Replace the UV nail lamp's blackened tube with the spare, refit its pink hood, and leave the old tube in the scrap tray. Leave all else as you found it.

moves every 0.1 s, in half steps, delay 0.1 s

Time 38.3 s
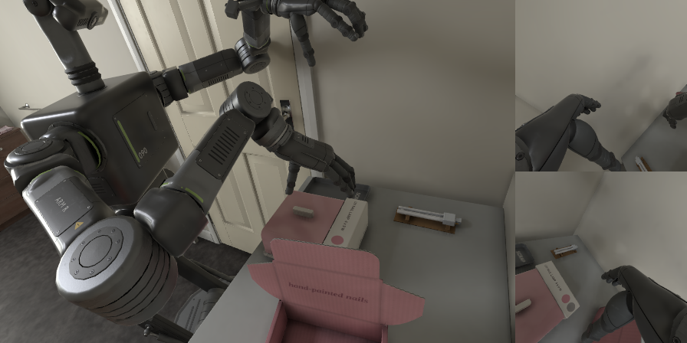C532 R511589364500600500599500484096t515488623i521606624m504606625r487607622l472604602e447555301 L530531398538590477440542568096t515512623i521394624m504394625r487393622l472396602e485541490

Le512574427
Le506568422
Le500568413
Le495560410
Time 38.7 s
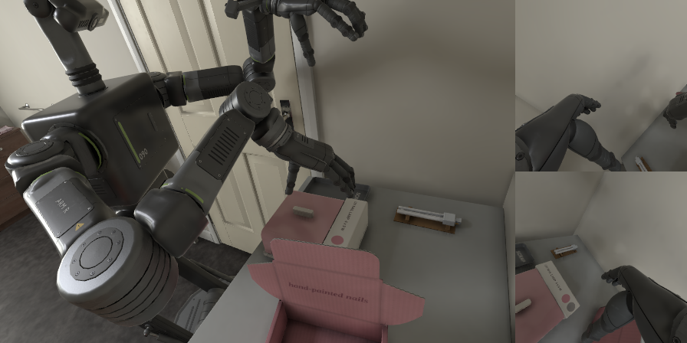C532 R511589364500600500599500484096t515488623i521606624m504606625r487607622l472604602e447556301 L530531398538590477440542568096t515512623i521394624m504394625r487393622l472396602e488555477

Le490552406
Le485544405
Le480536401
L496496501e475528401
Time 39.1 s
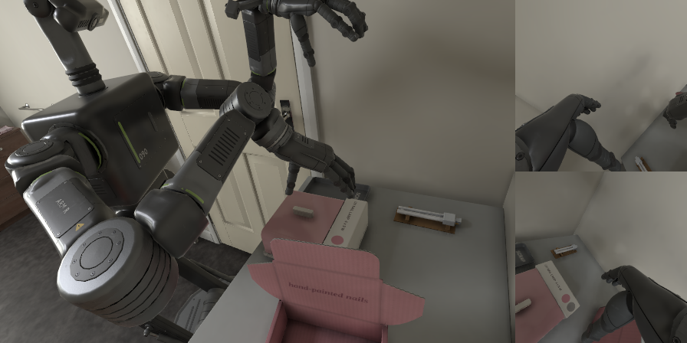C532 R511589364500600500599500484096t515488623i521606624m504606625r487607622l472604602e447556301 L530531398538590477440542568096t515512623i521394624m504394625r487393622l472396602e486566460

Le471520402
Le466510402
Le473506431
hold
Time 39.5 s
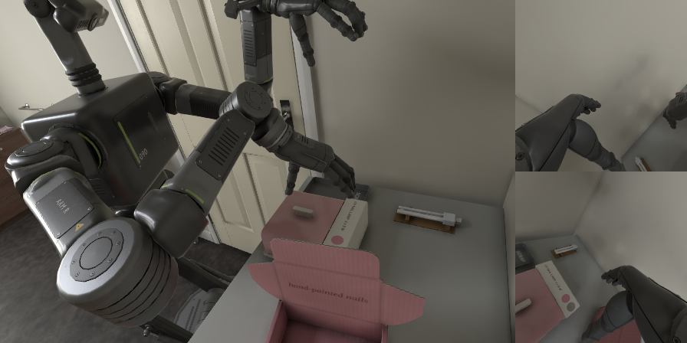C532 R511589364500600500599500484096t515488623i521606624m504606625r487607622l472604602e447556301 L530531398537590477440542568096t515512623i521394624m504394625r487393622l472396602e481570442

hold
L499498506
hold
hold
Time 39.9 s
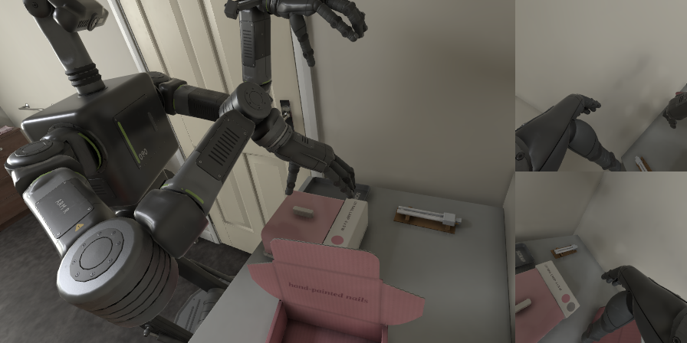C532 R511589364500600500599500484096t515488623i521606624m504606625r487607622l472604602e447556301 L530531398538590478440542568096t515512623i521394624m504394625r487393622l472396602e479570438

B503504499
B511513498
B518522497
B520524497
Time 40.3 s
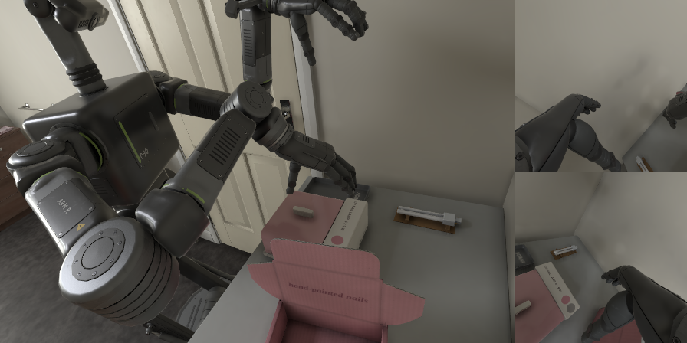C532 R512588365500600501599500484096t515488623i521606624m504606625r487607622l472604602e449556302 L531530399538590478440542568096t515512623i521394624m504394625r487393622l472396602e481570439

B513517498
hold
hold
hold
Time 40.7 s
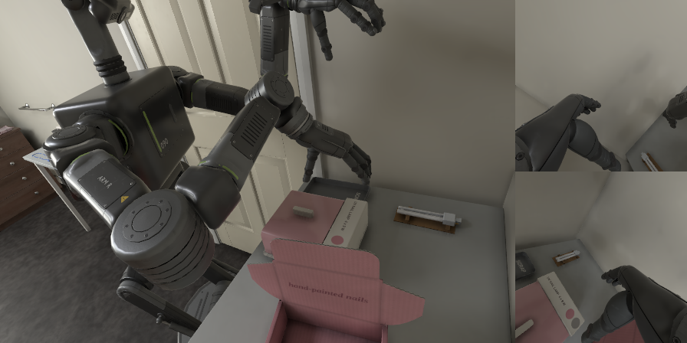C532 R521589373499600499599501484096t515488623i521606624m504606625r487607622l472604602e455556308 L540532407537590477440542568096t515512623i521394624m504394625r487393622l472396602e488570445

hold
hold
hold
hold
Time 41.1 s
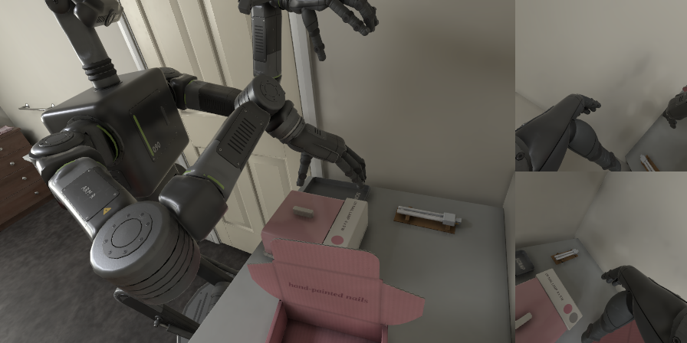C532 R518589370500600500599500484096t515488623i521606624m504606625r487607622l472604602e454556308 L537531404538590478440542569096t515512623i521394624m504394625r487393622l472396602e487570444

hold
hold
hold
hold
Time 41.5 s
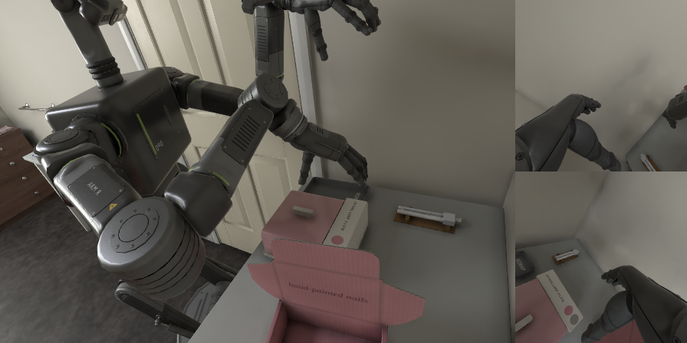C532 R519589371500600500599500484096t515488623i521606624m504606625r487607622l472604602e455556308 L538531405538590478440542568096t515512623i521394624m504394625r487393622l472396602e487570444

hold
R499500506501500502500
R496500508507502503500
R491502511512504504500e494498494
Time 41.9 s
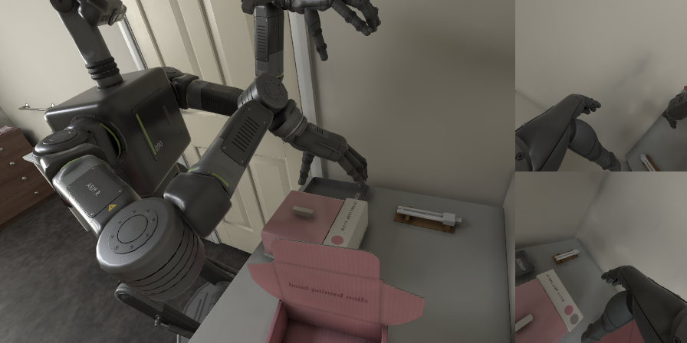C532 R519589371499600501599501484096t515488623i521606624m504606625r487607622l472604602e455556308 L538531405538590478440542568096t515512623i521394624m504394625r487393622l472396602e487570444

R487502513519508507500e492494491
R482504519526510509500e489490488
R478504524533512514500e487488484
R474500529541516518500e484488484
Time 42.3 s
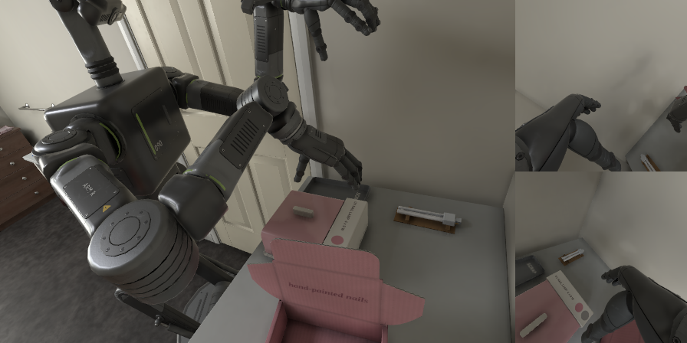C532 R516590374495599514597508479096t515488623i521606624m504606625r487607622l472604602e453555306 L538531404538590478440542568096t515512623i521394624m504394625r487393622l472396602e487570444

R473494532548522521500e481488482
R469490537555528526500e477490479
R468484538560532529500e472490476
R466474539567538535500e473486477
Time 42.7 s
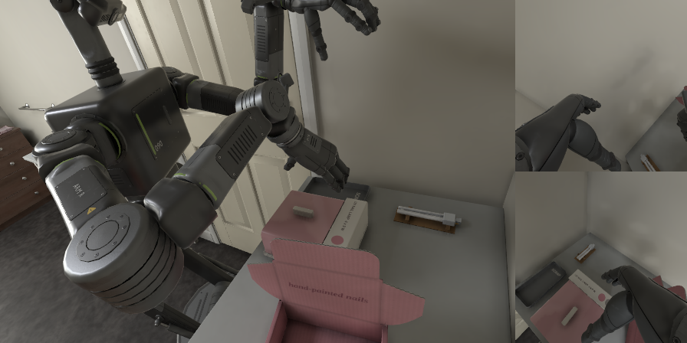C532 R511589381486587546591530471096t515488623i521606624m504606625r487607622l472604602e450553303 L538531404538590478440542568096t515512623i521394624m504394625r487393622l472396602e487570444

R471460539570544540500e469484475
R474450537575550548500e466484474
R482434531580554552500e461484473
R490426521582560558500e457486471
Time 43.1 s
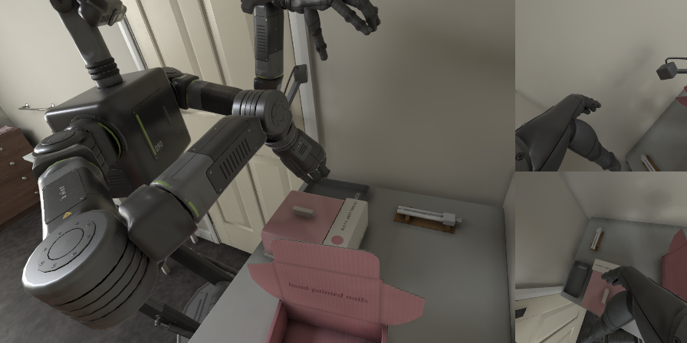C532 R506580390486552584568567470096t515488623i521606624m504606625r487607622l472604602e444550298 L538531404538590477440542568096t515512623i521394624m504394625r487393622l472396602e488570444

R501416509585564563500e455486472
R511410495589566568500e453486473
R523404480592568573500e452486474
R534404461594568579500e454488478
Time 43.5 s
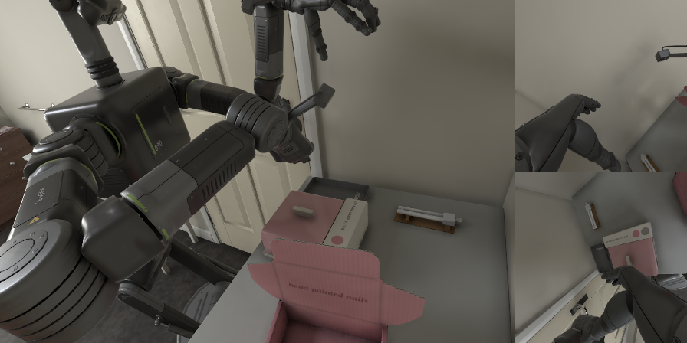C532 R508563391516498599525597498096t515488623i521606624m504606625r487607622l472604602e436547293 L538531404538590478440542568096t515512623i521394624m504394625r487393622l472396602e487570444

R542410443596568583500e451490477
R548418425600568585500e450492478
R549428407602566586500e448494479
R549440393605564582500e446496481
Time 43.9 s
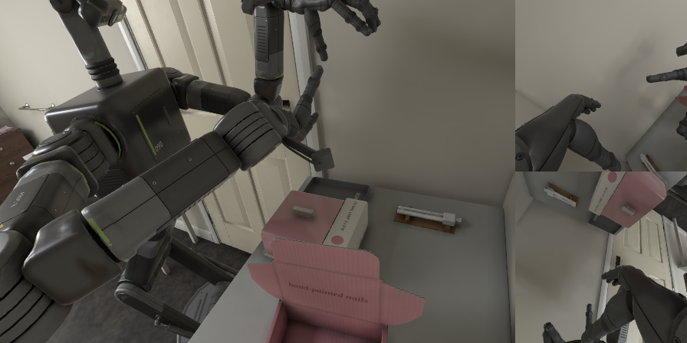C532 R518545378567466566486582556096t515488623i521606624m504606625r487607622l472604602e427545289 L538531404538590478440542568096t515512623i521394624m504394625r487393622l472396602e488571444

R544458382604560580500e447498482
R538474376607558578500e448498487 Le500500500
R530490375606554573500
R518504380603552568500
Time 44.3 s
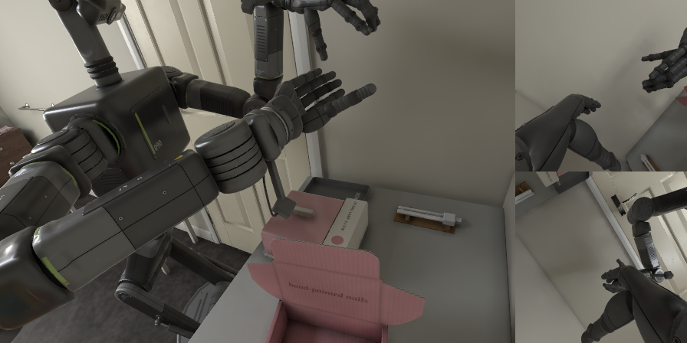C532 R528539353598483513490517598096t515488623i521606624m504606625r487607622l472604602e417544286 L538531404538590478440542568096t515512623i521394624m504394625r487393622l472396602e487570445

R508514382601550565500
R499524390599548559500
R493530399595544552500
R486536411589542547500
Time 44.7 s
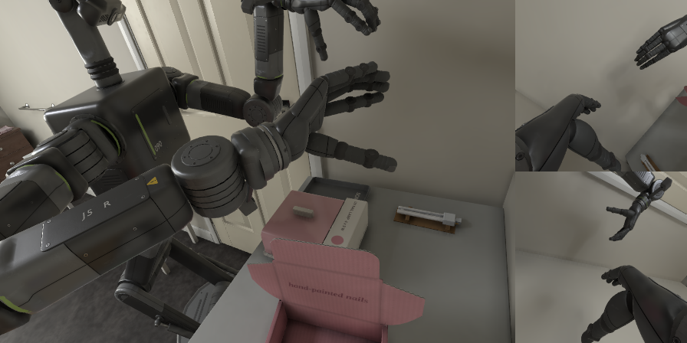C532 R530544330595527484527457586096t515488623i521606624m504606625r487607622l472604602e408543284 L538531404538590478440542568096t515512623i521394624m504394625r487393622l472396602e487570445

R481536421580538541500
R477536436572534536500
R476534446564530532500
R478530459555526526500
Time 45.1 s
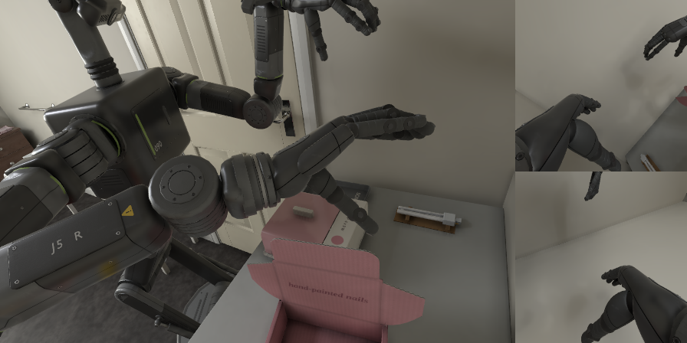C532 R526553315579559486558433546096t515488623i521606624m504606625r487607622l472604602e401545284 L538531404538590478440542568096t515512623i521394624m504394625r487393622l472396602e487570445

R478526467546524522500
R482520476535518517500
R484514484526514514500
R490508492517508508500
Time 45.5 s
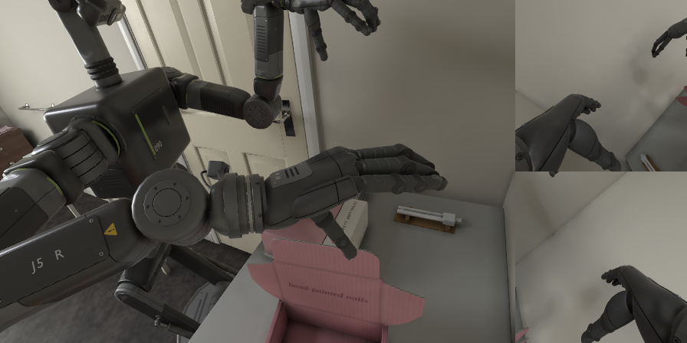C532 R522559309569572495572433516096t515488623i521606624m504606625r487607622l472604602e397545283 L538531404538590478440542568096t515512623i521394624m504394625r487393622l472396602e487570445

R494504499
hold
hold
hold
hold
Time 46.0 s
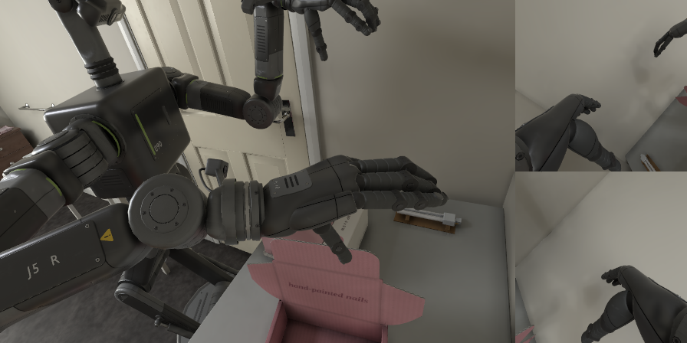C532 R521560308567574497574434511096t515488623i521606624m504606625r487607622l472604602e396546284 L538531404538590478440542568096t515512623i521394624m504394625r487393622l472396602e487570445

hold
R499494506
R497494507
R497494507
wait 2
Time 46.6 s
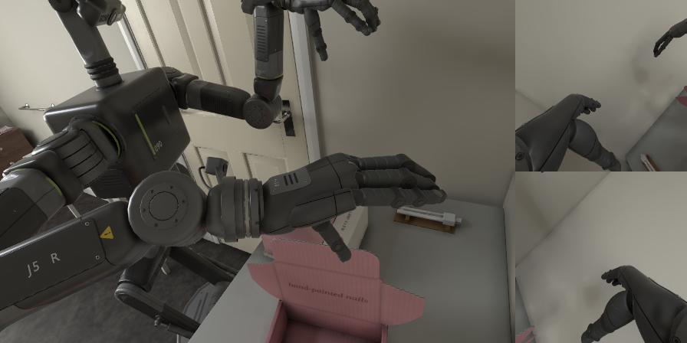C532 R521559308567574497574434511096t515488623i521606624m504606625r487607622l472604602e396546284 L538531404538590478440542568096t515512623i521394624m504394625r487393622l472396602e487570445

hold
Ri501500500r500492501l500499501
Ri502500500m501500500r500462496l502480507
Rm502500500r502437471l505448499
Ri502500500m502500500r502445450l507437471
Rr502472451l505457452
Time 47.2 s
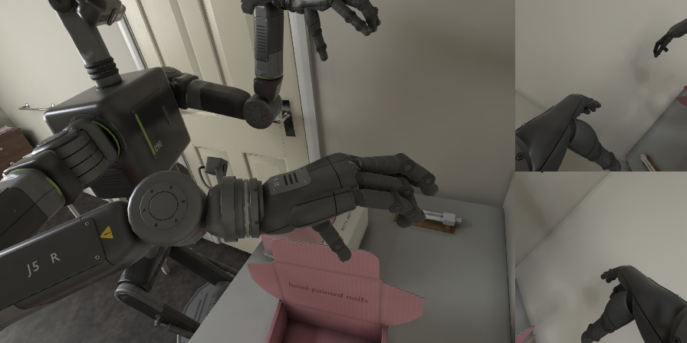C532 R521559308567574497574434511096t515488623i523606624m505606625r488554607l475567608e396546283 L538531404538590478440542568096t515512623i521394624m504394625r487393622l472396602e487570445

Rr501495472
Rl501500484
Rr500501497l501500498
R496504515498498504500t500505501i500491501m500494500r500500498l500500497 L498506504502504499500t500496501i500505501m500505500r500505500l500503502
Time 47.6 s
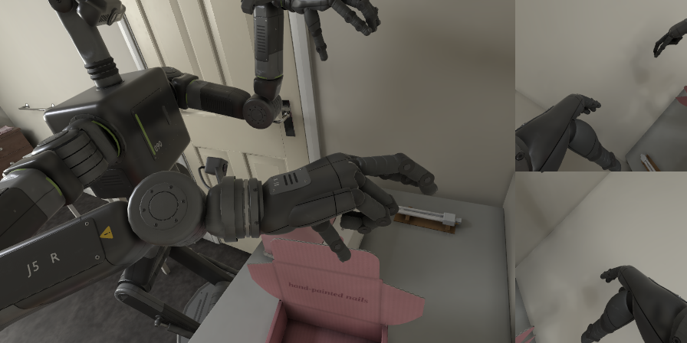C532 R521559308567574497574434511096t515488623i524605624m506606625r490540568l479538563e396546283 L538531404538590478440542568096t515512623i521394624m504394625r487393622l472396602e487570445

R492516534496492508500t500511501i500486501m500489500 L499518503506512498500e507512524
R488530561493484512500t500511501i500486500m500488500l500501497 L501532504511518498500i500505501m500505500r500505500l500503502e512518543
R484542578494480516500t500513500i500489500m500488500e514492500 L502538506512520497500t500493500i500506500m500505500r500505500l500504502e514518553
R483550590492476520500t500512500i500488500m500488500 L502540506512522497500t500494500m500505500r500505500e510518551
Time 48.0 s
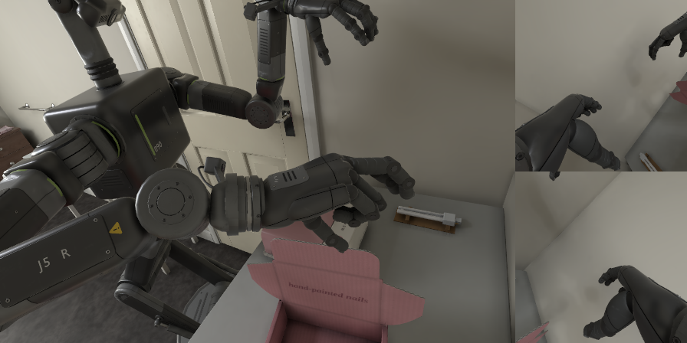C532 R519564315563578499577438517079t515499624i524591625m506595625r490540566l478539560e397546283 L538535405537590479446539575094t515508624i521400625m504399625r488399622l472399604e489572449

R479554595490474521500t500513500i500487500m500488500 L501540504512522497500t500494500i500504500m500505500r500505500l500503502e508514552
R478558601490472521500t500513500i500488500m500488500 L499540503513522498500t500495500i500505500m500505500r500505500e507512550
R478558601491472523500t500512500i500490500m500488500 L499540503513522498500t500494500i500505500m500505500r500505500l500502501e507510550
R479560603491472523500t500510500i500495500m500489500 L502540503512522497500t500494500m500505500r500505500l500505502e506508549
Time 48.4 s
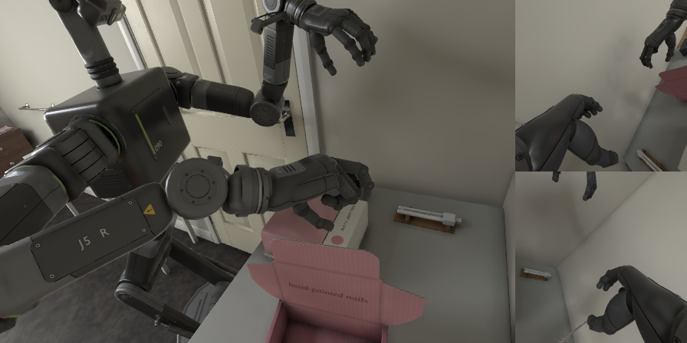C532 R515575333552586504580450534049t515514624i524576625m506580625r490540566l479539559e402544284 L538543405536591482458533585079t515500624i521407625m504405625r488405622l472403606e490575458

R480558604491472523500t500502500i500496500m500495500 L502540503512522497500t500494500i500505500m500505500r500505500l500505502e506506549
R479558605489472524500t500502500m500496500 L501538504512522497500t500494500i500505500m500505500r500505500l500505502e505502547
R479558605489472524500t500499500i500499500m500499500 L501538504512522497500t500495500i500505500m500505500r500505500l500506501e505498547
R479558605491472523500t501511498i499495499m500494498r500500499l500500499 L501538504512522497500t500495500i500505500m500505500r500505500e504496545
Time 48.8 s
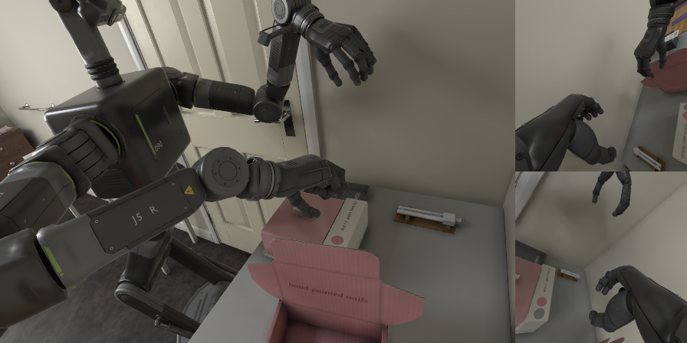C532 R511587352537593506579466551037t515520624i524571625m506572625r490540566l479539559e414542285 L539551405536592485472526592065t515493624i521413625m504412625r488411622l472410609e492576468

R479560603491472523500t500502500i500501500m500499500r501500500l501500500 L501540504512522497500t500495500i500505500m500505500r500505500l500504500e504494543
R479560603491472523500t500508499i500496499m500496499r500500499 L501540504513522498500t500495500i500505500m500505500r500505500l500504500e505490540
R480560604491472523500t499497501i500502501m500502501r500500501l500500501 L501538504512522497500t500496500i500505500m500505500r500505500l500504500e504490538
R480560604491472523500 L501538504512522497500t500496500i500505500m500505500r500505500l500504500e503492529
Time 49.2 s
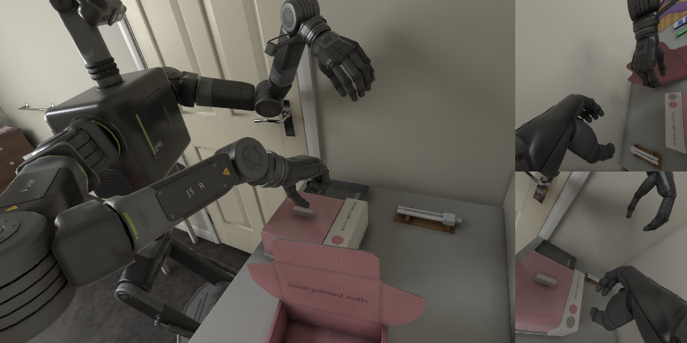C532 R507598371521598506572480567028t515526624i524569625m506568625r490540566l479539559e430540291 L539559406535593488486518597054t515487624i521419625m504418625r488417622l472417609e492575476

R480560604490472521500 L501538504512522497500t500496500i500505500m500505500r500505500l500504500
R480560600490472521500i500501500 L499536503511520498500t500496500i500505500m500505500r500505500l500504500
R482566591490472521500 L499530503509518499500t500496500i500505500m500505500r500505500l500504500
R486568569492478517500 L499522503506512498500t500496500i500505500m500505500r500505500l500504500
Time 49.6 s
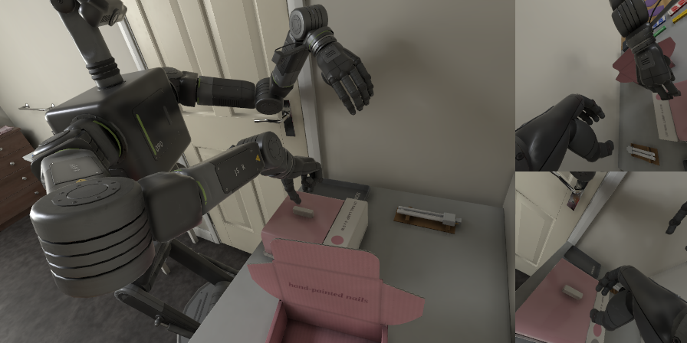C532 R503610390506600502560495580033t515523624i523571626m506570625r490540567l478539560e448541302 L540566406536593490500511599043t515483624i521425625m504424625r488424622l472422609e492575480

R489572545 L498510501504508499500t500496500i500505500m500505500r500505500l500504500
R494564523 Lt500496500i500505500m500505500r500505500l500504500
R496554508 Lt500496500i500505500m500505500r500505500l500504500
R497534502 Lt500496500i500505500m500505500r500505500l500505500
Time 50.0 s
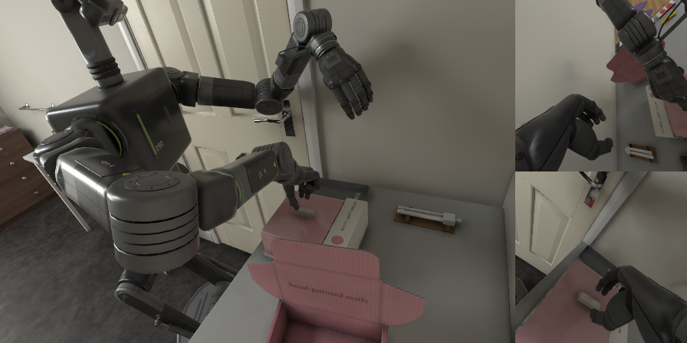C532 R502624398500600499554501584033t515523625i523571626m506570625r490540567l478539560e458547311 L540569406535593491505508600033t515478624i521431625m504430625r488430622l472427609e492575480

R497516499 Lt500496500i500505500m500505500r500505500l500505500
Lt500496500i500505500m500505500r500505500l500505500
Lt500496500i500505500m500505500r500505500l500505500
Lt499496500i500505500m500505500r500505500l500506500
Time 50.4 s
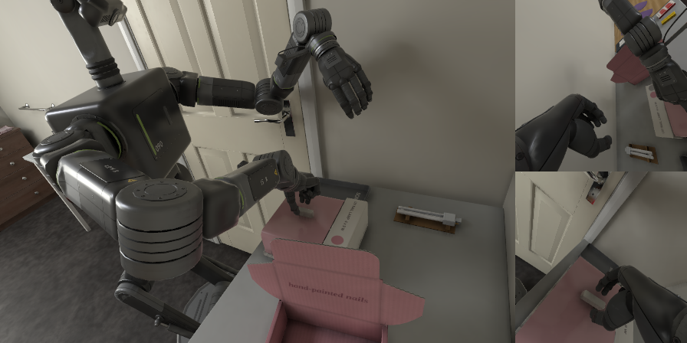C532 R502627398500600499555500584033t515523625i523571626m506570625r490540567l478539560e458550311 L540568406535593491504508600022t516474624i521437626m504436625r488436622l472433609e492575480

Lt499496500i500506500m500505500r500505500l500506500
Lt500495500i500506500m500505500r500505500l500506500
R499498498 Lt500495500i500506500m500505500r500505500l500506500
Lt500495500i500506500m500505500r500505500l500506500
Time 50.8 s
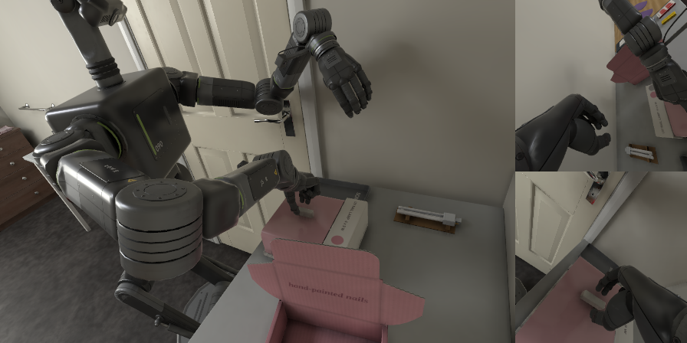C532 R502627398501600500555500584033t515523625i523571626m506570625r490540567l478539560e458550311 L540568406535593491504508600011t515469624i521444626m504442625r488442622l472440610e492575480

Lt500495500m500505500r500505500l501506500
Lt500495500m500505500r500505500
Lt500495500i500502499
Lt500495500
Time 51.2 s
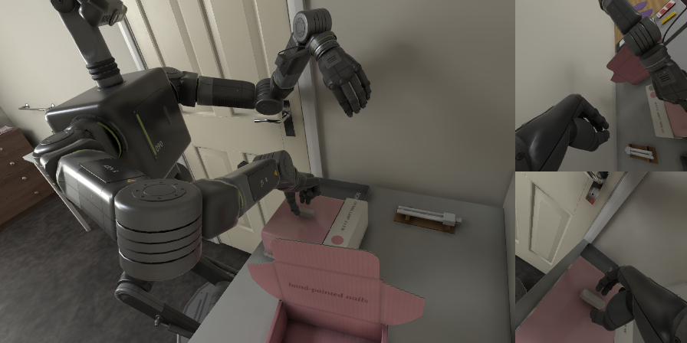C532 R502627397501600500555500584033t515523625i523571626m506570625r490540567l478539560e458550311 L540568406535593491504508600000t515463624i521449626m504448626r488448622l473446610e492575480

R498500501t500504500i500496500m500497500 L501502502500498500500t500495500
R499510503t500506500i500494500m500495500 L512518497509492503500t500496498i500502499m500501499
R499522506i500494500 L528538491517486508500t501491497i500506498m500503499
R500528507t500505500i500494500m500495500 L541552485526480509500e511468476
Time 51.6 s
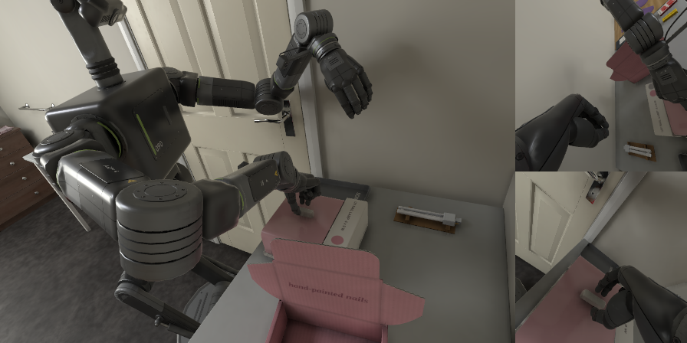C532 R502628398501600499555500584025t515527625i523567626m506567625r490540567l478539560e458551311 L541571406534594495501505600000t515459624i521449625m504450625r488449622l473447610e492575480

R499526506t500505500i500494500m500495500 L546560486528476510500t500497499i500503499m500501500e512460475
R499518503i500499500m500495500 L548566492530476509500
Rt500505500m500495500 L545570499527476511500i499503499
R497502502t500505500m501500500 L543580507522478507500
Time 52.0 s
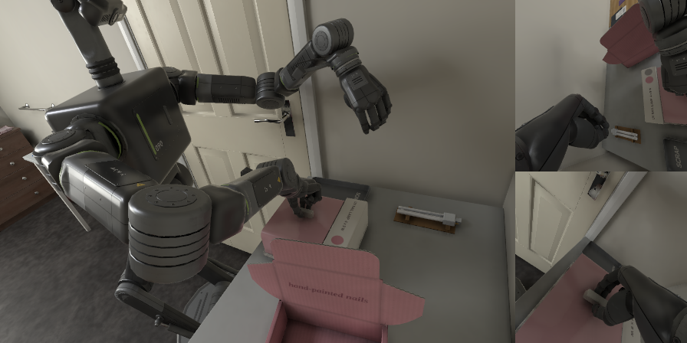C532 R502633398501600500555500584016t515532625i524563626m506562626r490540567l478539560e459554312 L550583405527595516487487598000t515459624i522449625m504451625r488449622l473447610e494569475

Rt500505500 L543590517517480503500
Rt500503499i500497499m500497499r500500499 L540596528513482501500
Rt501508497i499493498m499492497r500500497l501500498 L537594533511484502500
Rt502514494i499490497m499489496 L530584535509486503500
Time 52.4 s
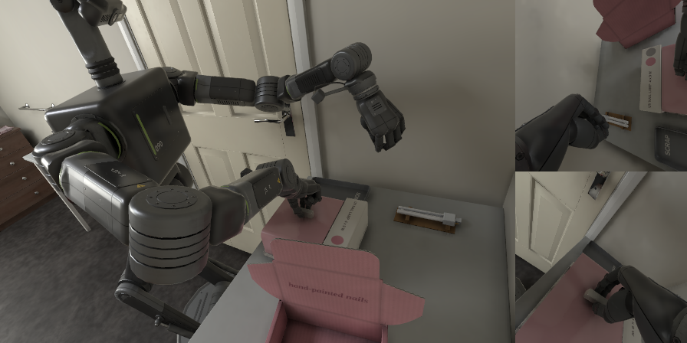C532 R502633398501600500555500584013t515534625i524563626m507563626r490540566l478539560e459554312 L558600408520593530475475594000t515459624i521449626m504451625r488449622l473447610e494570470

R498496501t502516494r500500497l501500497 L524574529508488502500
R496482501t502517494r500500497l501500497 L520558523506490501500
R496462501r500500497 L515546519504492499500
R495438503r500500497l501500498 L508524512
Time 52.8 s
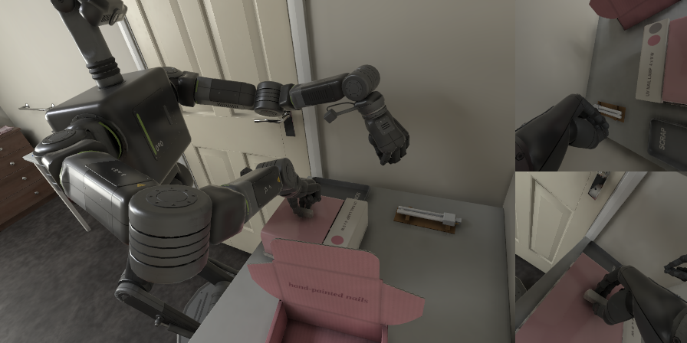C532 R502632398500600499554500584011t515535624i524561625m506561625r490540562l479539556e459554312 L563614414516592536469470590000t515459624i521449626m504451625r488449622l473447610e493573468

R495422503r500500497l500500498 L502510506502498499500
R494404506e493438490
R495390503r500501497l500500498e491432494 Le502496499
R506390494500504500500e486438490
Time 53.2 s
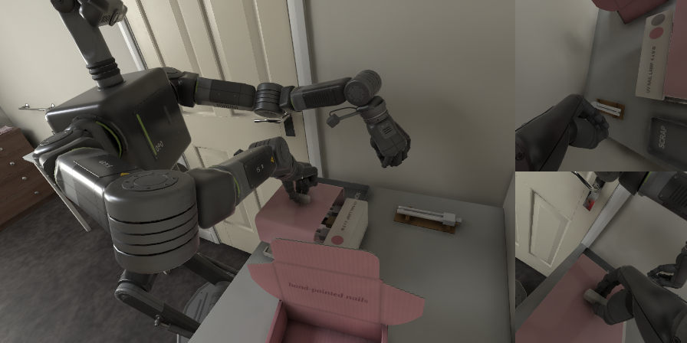C532 R501617399501600500555500584011t515535624i524561625m506561625r490540559l479539554e458546311 L564616414515591537467469589000t515459624i521449626m504451625r488449622l473447610e492574467

R523400480500512500500e482448488 Le499492498
R552440456501524502500r499501499l500501499e483468489
R577474435501534502500
R592494422500538500500
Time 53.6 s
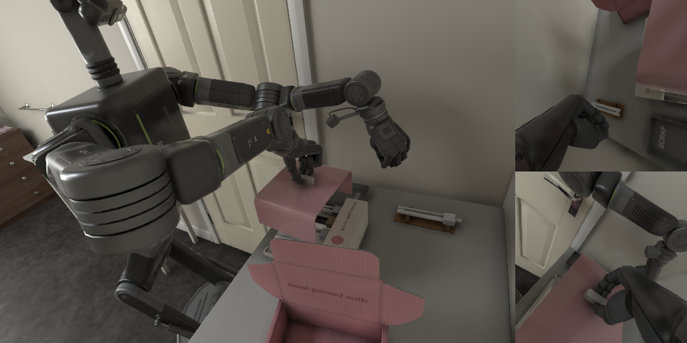C532 R507602394500600500563500578011t515535624i524561625m506561625r490541557l479540552e455536308 L564617415515591537467469589000t515459624i521449626m504451625r488449622l473447610e492574468

R597496419499540498500r500501499l500501499
R594500421499540498500
R592498422500538500500e511502509
R595500422500536500500
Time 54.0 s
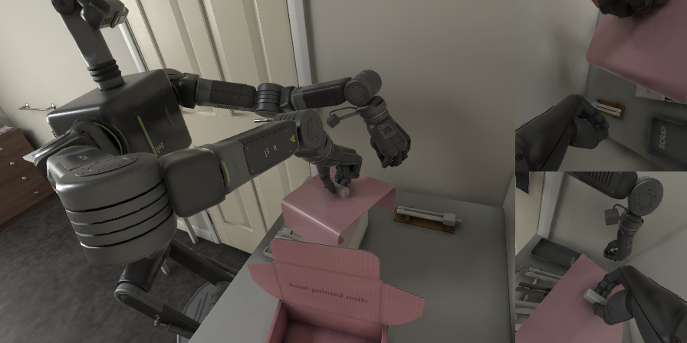C532 R528602376500600500582500557011t515535624i524561625m506561625r490542556l478541551e454538307 L564616414515591537467469589000t515459624i521449626m504451625r488449622l473447610e493574468

R597500426499534498500
R598504430499536498500
R593502441499538498500
R571500458499542498500e532498537
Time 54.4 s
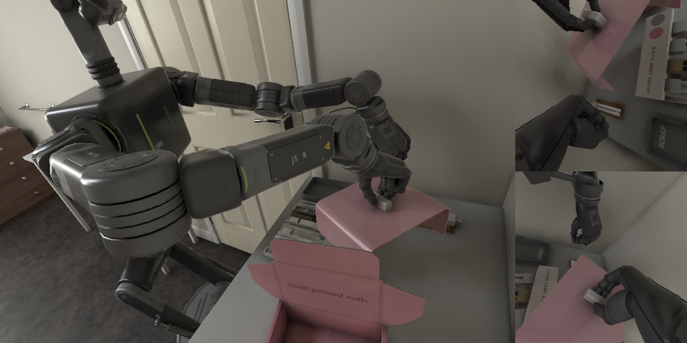C532 R544603364500600500592500539011t515535624i524561625m506561625r490542556l478541551e457539310 L564616414515591537467469589000t515459624i521449626m504451625r488449622l473447610e492574468

R545498477499544498500e527490533
R528496488499544498500e523484531
R523496492499544498500
R524498493497544499500
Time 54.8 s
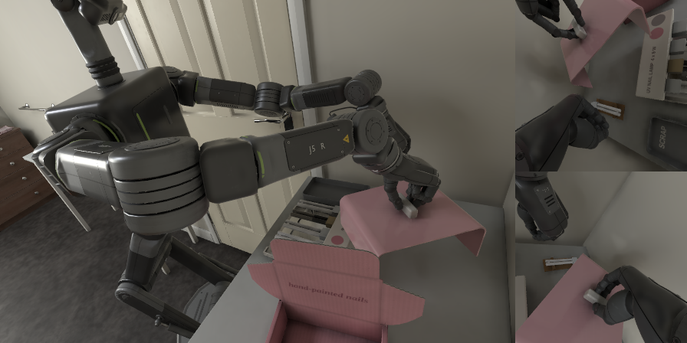C532 R553603359500600500599500512011t515535624i524561625m506561625r490542556l478541551e462538316 L564616414515591537467469589000t515459624i521449626m504451625r488449622l473447610e492573468

R523500494498544501500
R526500495500544500500
R527504494500544500500
R527506494499544498500
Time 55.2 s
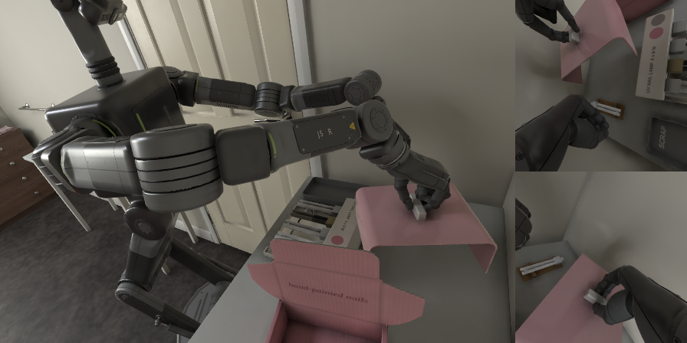C532 R558604357499600500599501484011t515535624i524561625m506561625r490542556l478541551e466537322 L564616415515591537467469589000t515459624i521449626m504451625r488449622l473447610e492573468

R527506494499544498500e528506553
R523508494499544498500e527506554
R521514496500542500500
R523538494500532500500
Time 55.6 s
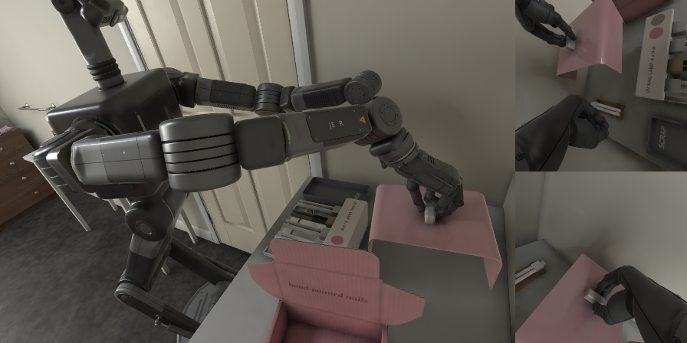C532 R564606356500600500590500456011t515535624i524561625m506561625r490542556l478541551e471538331 L564616415515591537467469589000t515459624i521449626m504451625r488449622l473447610e493574468

R524568493500520500500
R518594495
R509598499
R498590501
